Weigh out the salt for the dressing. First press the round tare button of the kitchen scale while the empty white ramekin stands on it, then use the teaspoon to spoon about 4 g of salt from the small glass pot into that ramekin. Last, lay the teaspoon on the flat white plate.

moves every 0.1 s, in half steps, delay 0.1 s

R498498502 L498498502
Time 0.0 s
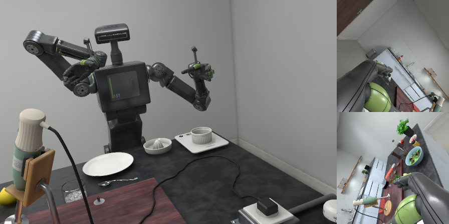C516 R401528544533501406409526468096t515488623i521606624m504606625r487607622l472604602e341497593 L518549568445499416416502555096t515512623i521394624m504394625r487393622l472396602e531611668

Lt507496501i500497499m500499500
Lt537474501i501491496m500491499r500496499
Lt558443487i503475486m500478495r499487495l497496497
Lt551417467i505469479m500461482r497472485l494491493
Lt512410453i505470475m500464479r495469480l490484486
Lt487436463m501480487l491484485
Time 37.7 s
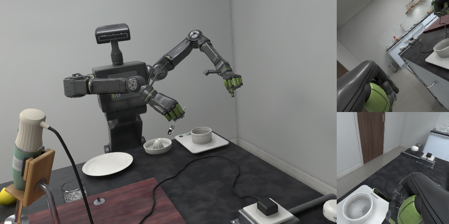C516 R495586524545586523558491419000t518537605i519552608m507544567r490542560l479541554e386548558 L563589598506587450491550586000t521456580i517453624m506456574r490460566l478461560e534521702

R420500434500520500500
R420500434500520500500
R420500432500520500500
R420500432500520500500
R418498434500522498500
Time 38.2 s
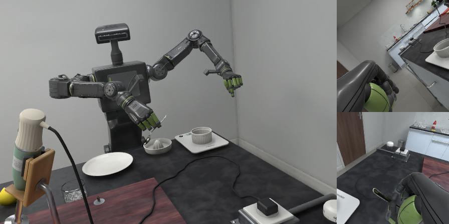C516 R473587504549586514542491409000t518537605i519552608m507544567r490542560l479541554e372547556 L563589598506587450491550586000t521456580i517453624m506456574r490460566l478461560e534521702

R418496434501522494500
R418496434502520490500
R415496436504520488500
R415494437504522487500
R415492436502522486500
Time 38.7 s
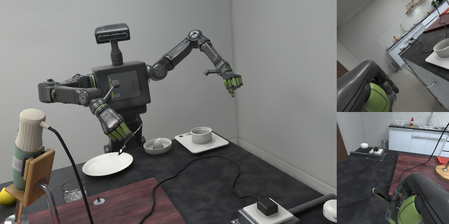C516 R451587486557582506522492403000t518537605i519552608m507544567r490542560l479541554e359550556 L563589598506587450491550586000t521456580i517453624m506456574r490460566l478461560e534521702

R415494436502520486500
R417496438505520485500e477516504
R417500438505520483500e486520500
R419506438503518482500e492530499
R428514446501514482500e498534498
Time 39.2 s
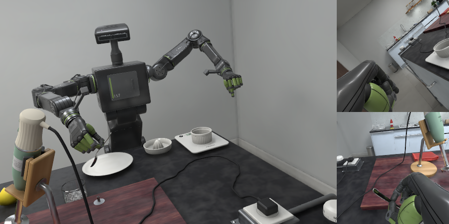C516 R429586467569573497502494400000t518537605i519552608m507544567r490542560l479541554e352555557 L563589598506587450491550586000t521456580i517453624m506456574r490460566l478461560e534521702

R439516454501512484500
R456512469500508488500
R474506484499504492500
R489502494
R496498499500502500500
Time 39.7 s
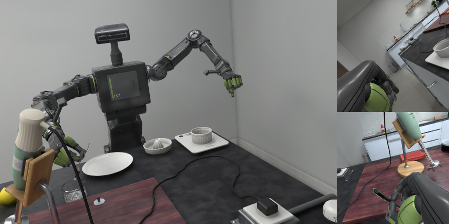C516 R417590457576564492494495400000t518537605i519552608m507544567r490542560l479541554e352562557 L563589598506587450491550586000t521456580i517453624m506456574r490460566l478461560e534521702

hold
hold
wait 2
R499498504
hold
R500498502
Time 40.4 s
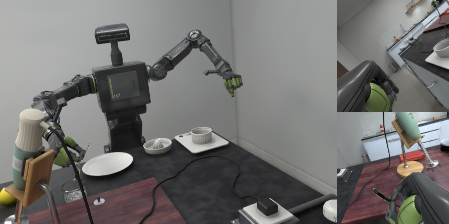C516 R417590457576565491493495400000t518537605i519552608m507544567r490542560l479541554e352562557 L563589598506587450491550586000t521456580i517453624m506456574r490460566l478461560e534521702

hold
hold
hold
R495506505501498496500
R494514509501496494500
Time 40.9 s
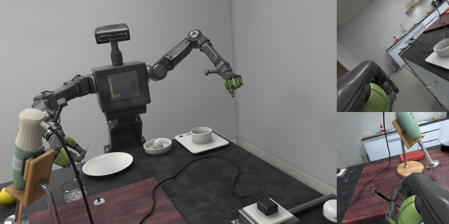C516 R418590457576564491493495400000t518537605i519552608m507544567r490542560l479541554e352562556 L563589598506587450491550586000t521456580i517453624m506456574r490460566l478461560e534521702

R492524511501496492500
R490532513500496488500
R490536515500494488500
R490534513500494488500
R490530509502496490500
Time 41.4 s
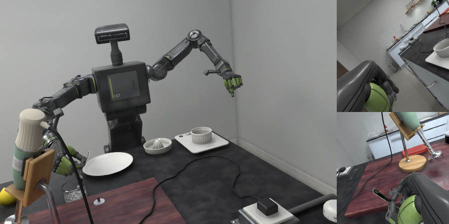C516 R416598460582557496497496400000t518537605i519552608m507544567r490542560l479541554e349569558 L563589598506587450491550586000t521456580i517453624m506456574r490460566l478461560e534521702

R491526507501498492500
R495518505
R495512503501500496500
R498504502
R498500502
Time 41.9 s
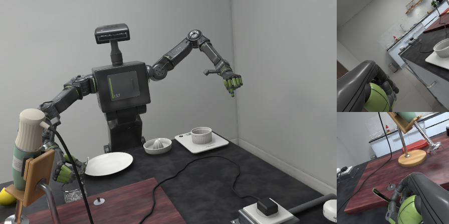C516 R415604461585552497498497400000t518537605i519552608m507544567r490542560l479541554e349576559 L563589598506587450491550586000t521456580i517453624m506456574r490460566l478461560e534521702

hold
hold
R500500502499500504500
R500500502499500508500
R502500502498500512500
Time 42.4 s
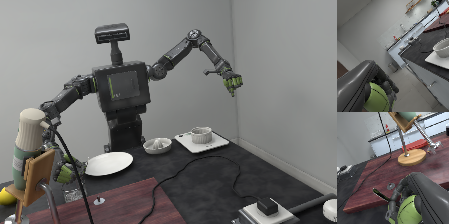C516 R415604461584554497498497400000t518537605i519552608m507544567r490542560l479541554e349576559 L563589598506587450491550586000t521456580i517453624m506456574r490460566l478461560e534521702

R500502502499500516500
R502504502499500518500
R502504502499500520500
R502504502499500520500
R500504502499500520500
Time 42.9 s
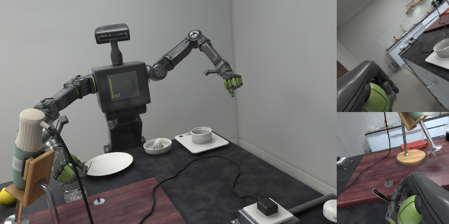C516 R415606461574567496499496400000t518537605i519552608m507544567r490542560l479541554e350571558 L563589598506587450491550586000t521456580i517453624m506456574r490460566l478461560e534521702

R500506502499500520500
R500506502499500520500
R499506504499500518500
R497506504501500518500
R496506501501500518500
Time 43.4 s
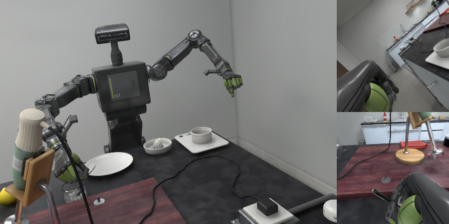C516 R415609461561579496500495400000t518537605i519552608m507544567r490542560l479541554e352566557 L563589598506587450491550586000t521456580i517453624m506456574r490460566l478461560e534521702

R494508501499500518500
R494506501499500518500
R496504501499500516500
R500500502499500516500
R504496503499500516500
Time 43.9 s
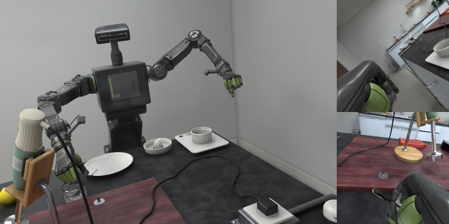C516 R414611461547588496501495400000t518537605i519552608m507544567r490542560l479541554e356563556 L563589598506587450491550586000t521456580i517453624m506456574r490460566l478461560e534521702

R508494503497500518500
R508494503497498518500
R507494505499496518500
R507496507499492518500
R505496507497490516500
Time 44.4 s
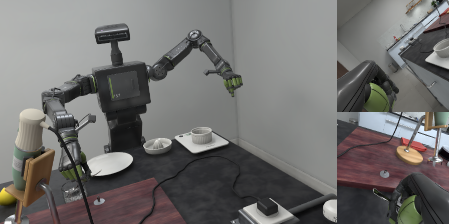C516 R416611462531595496504494400000t518537605i519552608m507544567r490542560l479541554e361559555 L563589598506587450491550586000t521456580i517453624m506456574r490460566l478461560e534521702

R505496507497490516500
R505496507497490518500
R505496507497490518500
R507496509497490516500
R505496509497490516500
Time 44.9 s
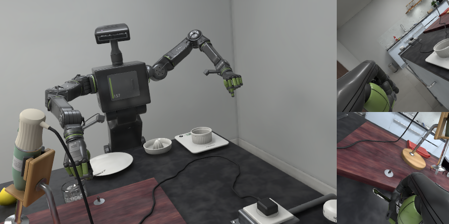C516 R417610463516599495515493401000t518537605i519552608m507544567r490542560l479541554e365557555 L563589598506587450491550586000t521456580i517453624m506456574r490460566l478461560e534521702

R503494509497490518500
R502494511497488518500
R504494511495488517500
R502494511495488517500t499503498
R500492510495486517500
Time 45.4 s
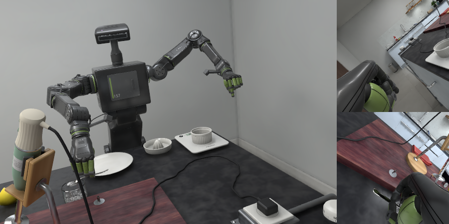C516 R419609465500600493526493404000t518537605i519552608m507544567r490542560l479541554e368555555 L563589598506587450491550586000t521456580i517453624m506456574r490460566l478461560e534521702

R500494512495486519500
R498494512493486521500
R498492512491484521500
R494492511488484522500
R492492511488482524500e495478503
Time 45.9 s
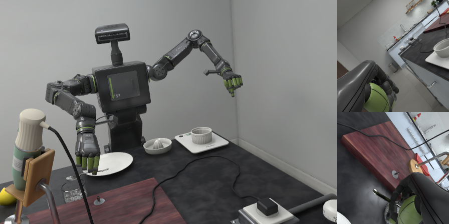C516 R418608467482597484541493409000t517537605i519552608m507544567r490542560l479541554e367552555 L563589598506587450491550586000t521456580i517453624m506456574r490460566l478461560e534521702

R492492511488482524500
R494492511488484522500
R494494511491488517500
R495496507494492511500
R495498503497496506500
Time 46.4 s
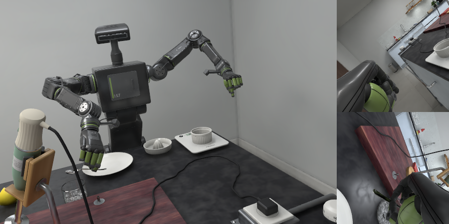C516 R417606469467590471555493417000t517537605i519552608m507544567r490542560l479541554e365547556 L563589598506587450491550586000t521456580i517453624m506456574r490460566l478461560e534521702

hold
hold
hold
hold
hold
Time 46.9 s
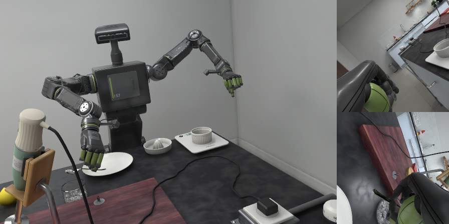C516 R417606469466589470556494417000t517537605i519552608m507544567r490542560l479541554e365546556 L563589598506587450491550586000t521456580i517453624m506456574r490460566l478461560e534521702

hold
R503496507
R508496511500498500500
R517496519500494500500
R528496527500492500500
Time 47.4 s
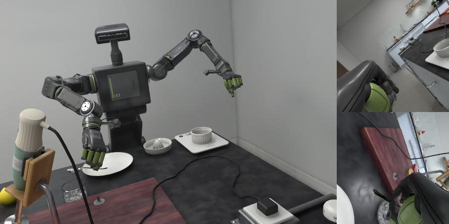C516 R418606471466589470557494418000t517537605i519552608m507544567r490542560l479541554e365546556 L563589598506587450491550586000t521456580i517453624m506456574r490460566l478461560e534521702

R539496537500492500500
R549496547502490498500
R558494554502486498500
R564492557500484498500
R564494557500484498500
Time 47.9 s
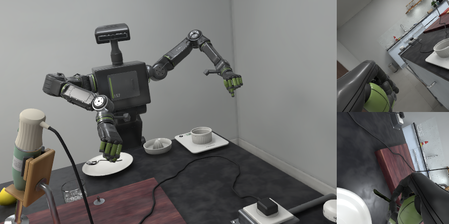C516 R432605482470589467565494424000t517537605i519552608m507544567r490542560l479541554e367543556 L563589598506587450491550586000t521456580i517453624m506456574r490460566l478461560e534521702

R563494559502486498500
R563494559502486498500
R564494557502484498500
R566492557500484498500
R564492557500486498500
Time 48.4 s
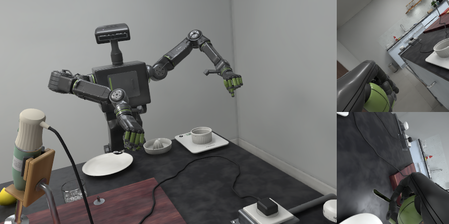C516 R451604498476590464575494435000t517537605i519552608m507544567r490542560l479541554e373541557 L563589598506587450491550586000t521456580i517453624m506456574r490460566l478461560e534521702

R563494559502486498500
R563494559502484498500e543492507
R564494557500484498500
R564494557500484498500
R566494557502484498500
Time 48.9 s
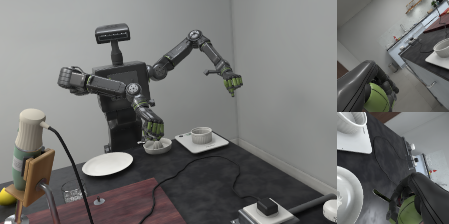C516 R469603513483591462584493446000t517537605i519552608m507544567r490542560l479541554e383539559 L563589598506587450491550586000t521456580i517453624m506456574r490460566l478461560e534521702

R564494557502486498500
R564494557501486496500
R564494557501484496500
R564492557500484498500
R563492559500484498500
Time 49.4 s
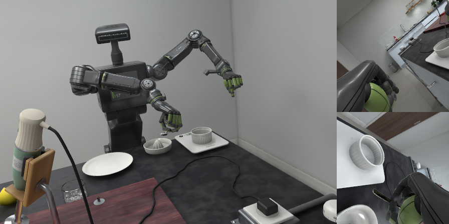C516 R488602529490592461591492459000t517537605i519552608m507544567r490542560l479541554e394539562 L563589598506587450491550586000t521456580i517453624m506456574r490460566l478461560e534521702

R565494559500484498500e548528514
R566492557500484498500e545550509
R564492555500486498500e547562512
R562492555500486498500e550560518
R558496554500486498500t501503498e548536526
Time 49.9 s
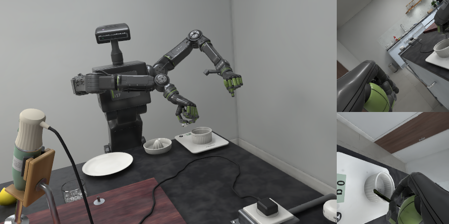C516 R507601545496592461596492472000t517537605i519552608m507544567r490542560l479541554e407548565 L563589598506587450491550586000t521456580i517453624m506456574r490460566l478461560e534521702

R553494547500486498500e546514530
R542492539500490498500
R531494531500492498500
R521498522500494498500
R510496512
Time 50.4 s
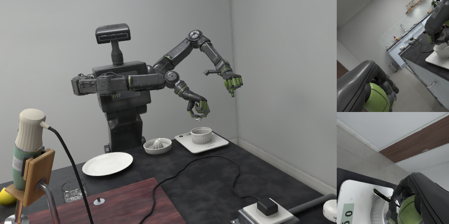C516 R520600556501592461598491482000t518537605i519552608m507544567r490542560l479541554e418553572 L563589598506587450491550586000t521456580i517453624m506456574r490460566l478461560e534521702

R503496507500498498500
hold
hold
hold
hold
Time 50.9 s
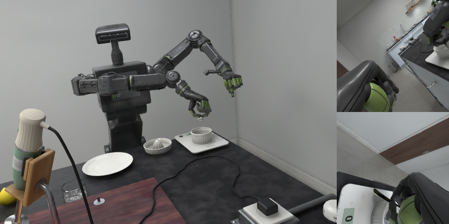C516 R521600557502592462598490483000t518537605i519552608m507544567r490542560l479541554e419553573 L563589598506587450491550586000t521456580i517453624m506456574r490460566l478461560e534521702

R496498501
R494498499
hold
hold
hold
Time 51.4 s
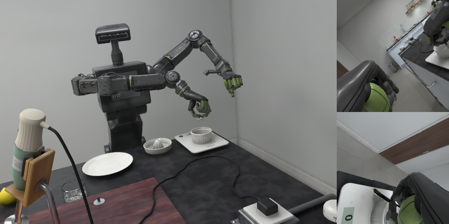C516 R521600556502592462598490483000t518537605i519552608m507544567r490542560l479541554e418553573 L563589598506587450491550586000t521456580i517453624m506456574r490460566l478461560e534521702

R498498502504502499500
R500500500512506498500
R502500498521510493500
R505502497528512490500
R505502495530514491500
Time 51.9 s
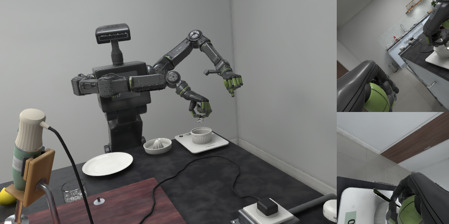C516 R522601556504596473597490477000t518537605i519552608m507544567r490542560l479541554e419554573 L563589598506587450491550586000t521456580i517453624m506456574r490460566l478461560e534521702

R505502495532514491500
R503502494532514489500
R503502494532514489500
R501496492531514487500e502506502 Le502502498
R502492490529516484500e499500496
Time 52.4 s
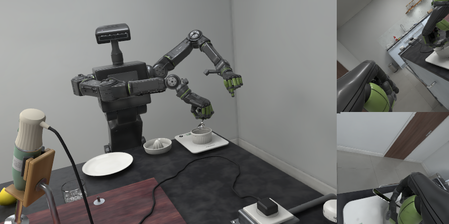C516 R524602555511599502592491461000t518537605i519552608m507544567r490542560l479541554e419560573 L563589598506587450491550586000t521456580i517453624m506456574r490460566l478461560e534521702

R500488488529516484500
R500490490529516484500
R500488490529516484500e497508495
R500488488529516486500e494504499
R498488488527516484500e493508495
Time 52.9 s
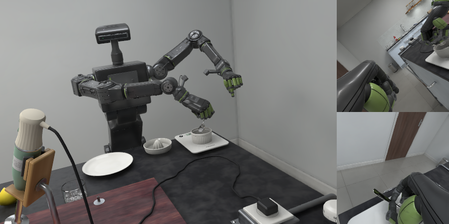C516 R526600553527593526583491445000t518537605i519552608m507544567r490542560l479541554e417561571 L563589598506587450491550586000t521456580i517453624m506456574r490460566l478461560e534521702

R497490491527514484500e491510494 Le501496494
R495488491523510485500e491506492
R491492490520508487500e491514492
R491484490521506485500e487514494
R491490492519504485500e487516494
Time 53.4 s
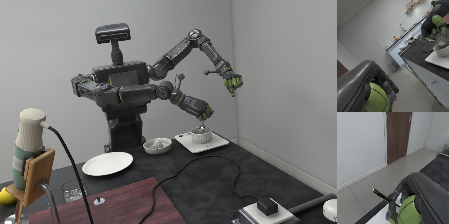C516 R526597550542580542576494435000t518537605i519552608m507544567r490542560l479541554e413563569 L563588598506587450491550586000t521456580i517453624m506456574r490460566l478461560e534520702

R493492493514504488500e495508495
R496492497509502493500e500498500
R496496499505502497500e502500500
R496496501
hold
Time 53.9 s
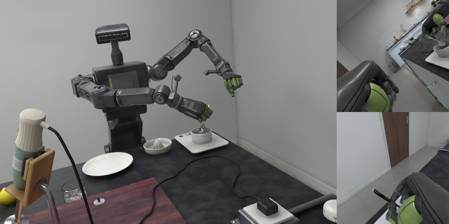C516 R526595549550572549573495432000t518537605i519552608m507544567r490542560l479541554e411565567 L564589598506587450491550586000t521456580i517453624m506456574r490460566l478461560e534520702

hold
hold
hold
hold
hold
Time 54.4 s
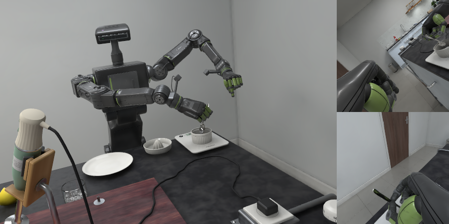C516 R525595549550572549573495432000t518537605i519552608m507544567r490542560l479541554e410565567 L563589598506587450491550586000t521456580i517453624m506456574r490460566l478461560e534520702

hold
hold
hold
hold
hold
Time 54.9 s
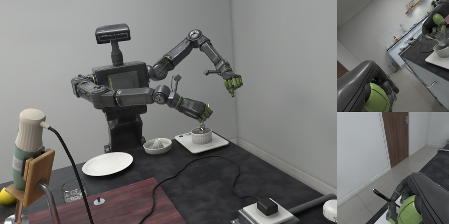C516 R525595549550572549573495432000t518537605i519552608m507544567r490542560l479541554e410565567 L563589598506587450491550586000t521456580i517453624m506456574r490460566l478461560e534520702

R494496501502500498500
R492494497507502495500
R491494492512506490500
R489494492516508486500
R487494490519508485500
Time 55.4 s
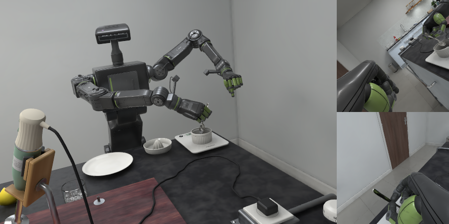C516 R525594548554566552571496430000t518537605i519552608m507544567r490542560l479541554e409567566 L563589598506587450491550586000t521456580i517453624m506456574r490460566l478461560e534520702

R488492488519508483500e483514493
R489492490517508484500
R489488492514508488500
R496480501505504497500
R503470509491500507500
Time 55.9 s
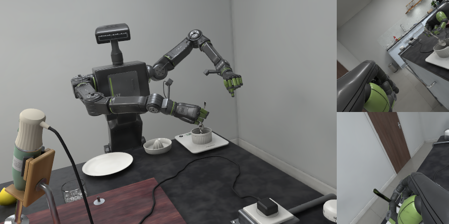C516 R523592545566550556565499424000t518537605i519552608m507544567r490542560l479541554e403571564 L563589598506587450491550586000t521456580i517453624m506456574r490460566l478461560e534520702

R509460518481496517500
R509458520476494520500
R508464515479496517500t500503498
R503476509486498512500
R497486504493500507500
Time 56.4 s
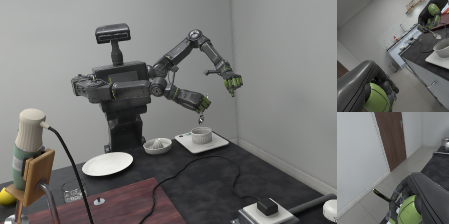C516 R526584548556567548568496427000t518537605i519552608m507544567r490542560l479541554e407558565 L564589598506587450491550586000t521456580i517453624m506456574r490460566l478461560e534520702

hold
hold
R498498502
hold
R495498503
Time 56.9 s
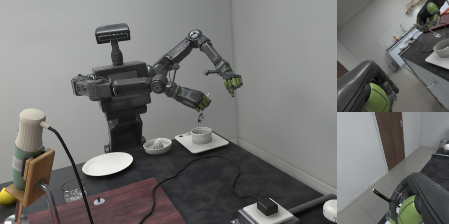C516 R526583548554570547568496427000t518537605i519552608m507544567r490542560l479541554e408556565 L563589598506587450491550586000t521456580i517453624m506456574r490460566l478461560e534520702

R486498500498500502500
R473502494495498505500
R452506486492498509500
R431510479488498512500
R411514471485498516500
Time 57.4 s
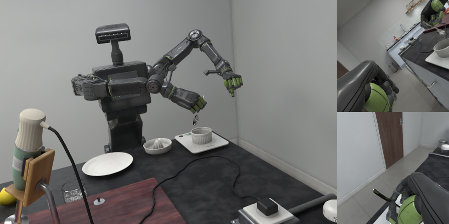C516 R518584546550574544569496428000t518537605i519552608m507544567r490542560l479541554e404554563 L564589598506587450491550586000t521456580i517453624m506456574r490460566l478461560e534520702

R402516470485496520500m500500501
R400518469484496522500l500500501
R400518469482496521500r500500501
R400518469482496521500m500500501
R400520469482496521500m500500502l501499501e436482494
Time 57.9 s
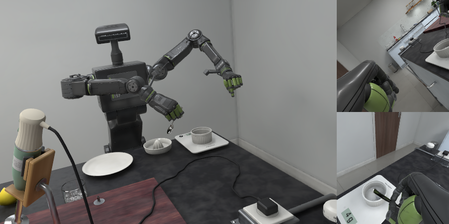C516 R492590536534588532572497431000t518537605i519552608m507544568r490542561l478541555e384549557 L563589598506587450491550586000t521456580i517453624m506456574r490460566l478461560e534520702

R402518470483496519500r500499501e438478498
R402518470483496519500
R400520469482496521500
R400522469484496522500
R404524468485496520500m500500499r500501499
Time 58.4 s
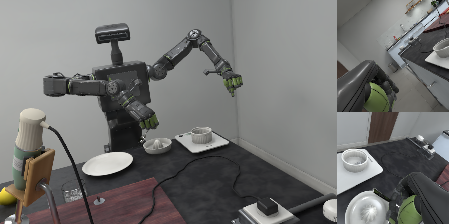C516 R464597527516597517574500433000t518537605i519552608m507544569r490541562l479540556e366544556 L563589598506587450491550586000t521456580i517453624m506456574r490460566l478461560e534520702

R406530470485496518500l500501499
R406536470487498516500r500501498
R408540471487498516500m500500499e450502510
R409542473488498514500
R415540474488498514500
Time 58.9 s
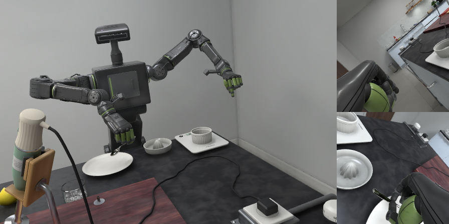C516 R438607517499600504576503435000t518537605i519552608m507544568r490542560l478541555e350545558 L563589598506587450491550586000t521456580i517453624m506456574r490460566l478461560e534520702

R431542479488498514500
R450538486488498512500
R471534493488498510500
R488530498488500510500
R496528501490500511500
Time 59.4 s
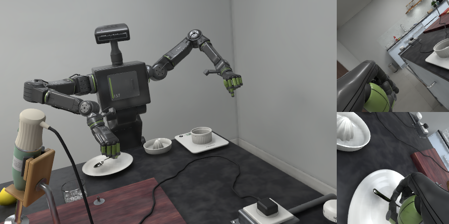C516 R424618512488599493576505436000t518537605i519552608m507544568r490542560l478541555e342548560 L563589598506587450491550586000t521456580i517453624m506456574r490460566l478461560e534520702

R498522502491500507500
R498514502493500505500
R500508502
hold
R498502502
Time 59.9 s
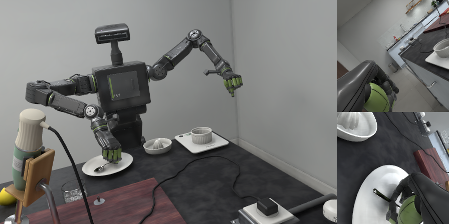C516 R424622512483598487576505435000t518537605i519552608m507544568r490542560l478541555e344549559 L563589598506587450491550586000t521456580i517453624m506456574r490460566l478461560e534520702

hold
Rr500500501
Rt500502499
R498500502t500501500i500499500r500499500
Rt500499500i500501500r500500499
Rt500496501i500503500
R496500501t500494501i499506500
R496496501t499483501i497521500m500500502r500500502l500500502
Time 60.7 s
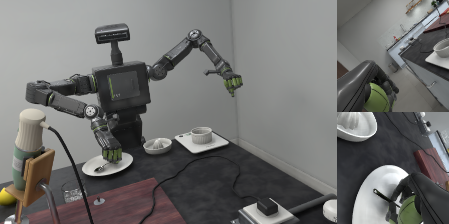C516 R424622512483598487576505435000t517535605i519553607m507544568r490541560l478541555e344549559 L563589598506587450491550586000t521456580i517453624m506456574r490460566l478461560e534520702

R498488500t498480501i497523500l501498503
R498478502t498487501m500501503
R497468504t499495500i499507500m500500505r500500502l501499503
R494452509r500500502
R489438516r500500502
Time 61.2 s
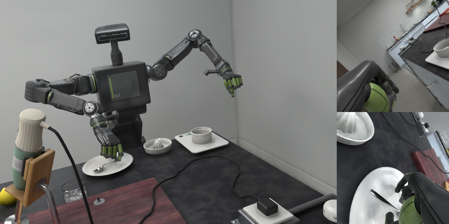C516 R423617512483598487576505435029t516517607i516577608m507544572r490541563l479539558e344548560 L563589598506587450491550586000t521456580i517453624m506456574r490460566l478461560e534520702

R486424524r500500502l500500501e479460517
R485416528
R485416528r500499501
R488422526500500500500r500499501
R489444518
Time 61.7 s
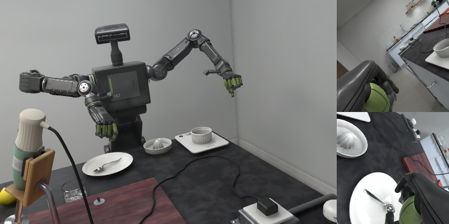C516 R420596519483598487576505435029t516517607i516577608m507544574r490541565l479539559e338538564 L563588598506587450491550586000t521456580i517453624m506456574r490460566l478461560e534520702

R492464511
R495484505
R497494504
R498498502
hold
